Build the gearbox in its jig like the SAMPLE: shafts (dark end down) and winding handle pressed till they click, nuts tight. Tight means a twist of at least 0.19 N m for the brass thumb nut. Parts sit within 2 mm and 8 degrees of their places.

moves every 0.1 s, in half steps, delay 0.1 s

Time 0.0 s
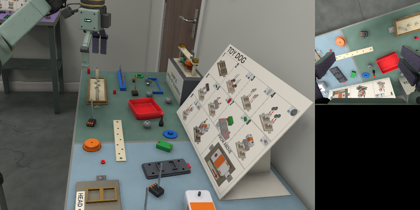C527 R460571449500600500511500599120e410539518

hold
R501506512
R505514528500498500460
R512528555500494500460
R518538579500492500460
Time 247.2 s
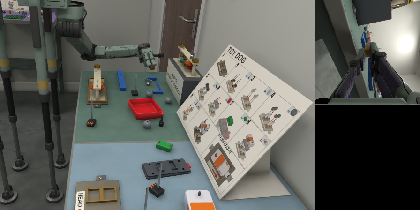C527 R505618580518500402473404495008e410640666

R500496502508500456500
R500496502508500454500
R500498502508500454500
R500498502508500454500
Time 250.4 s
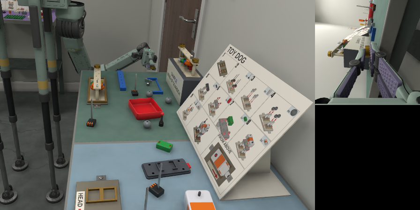C527 R505619580518500402491600498008e416664636

R500508500502500492500
R500502500
hold
hold
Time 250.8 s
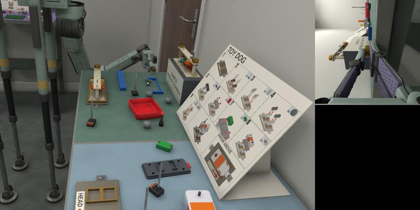C527 R505621580518500402500600500008e415665634

hold
hold
R498500502
hold
R500500500
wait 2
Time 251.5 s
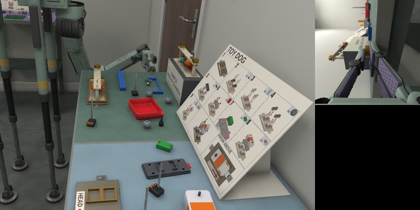C527 R505621580518500402500600500008e415665634

R500504500
R500506498
R500506498
R500506498
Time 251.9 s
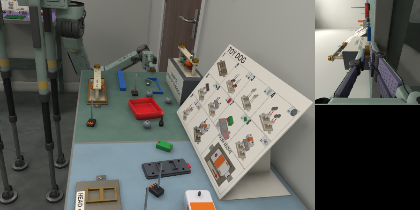C527 R505622579518500402500600500008e415666633

hold
R500502500
hold
R500502500500500500510
hold
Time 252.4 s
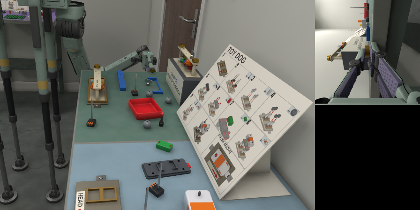C527 R505623579518500402500600500008e415666632

hold
hold
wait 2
R500498502
R497496514
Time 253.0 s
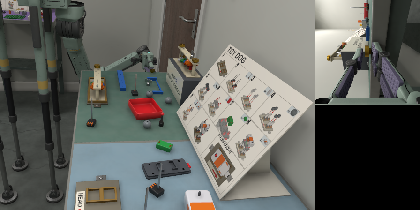C527 R505623579518500402500600500019e415666632

R497494526
R494494534
R494492534500500502500
R495484526507500512500e502476546
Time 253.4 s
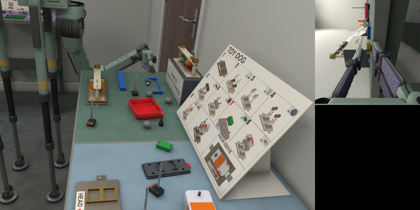C527 R504621585518500402500600500019e414664635

R497474516515500525517
R497466512522498537500
R498462510528494545500
R498462504532490547500
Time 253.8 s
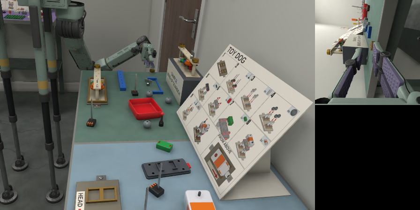C527 R503615589517517403478597513027e418652653

R500464500532486549500
R502466494532482549500
R502470490532480547500
R501472488532476545500
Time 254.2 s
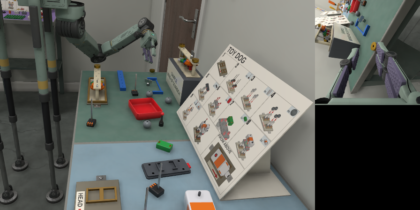C527 R504608588516547413443576531036e427629671

R503474488532472543500
R503476486534468542500
R503480482534466542500
R503482480534464540500
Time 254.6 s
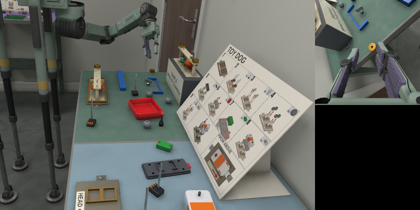C527 R504602585513572431416544531036e438601678

R505486480534462536500
R503492478535460532500
R503496476535458528500
R505500474535456526500
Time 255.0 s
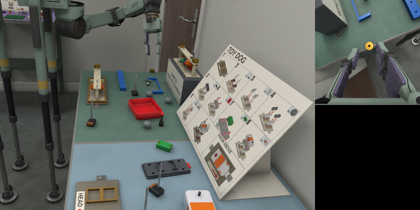C527 R505600581508590456402514511036e450574673

R505504472535454522500
R503512476535454518500
R503520480533456514500
R503526486528462509500e538458448
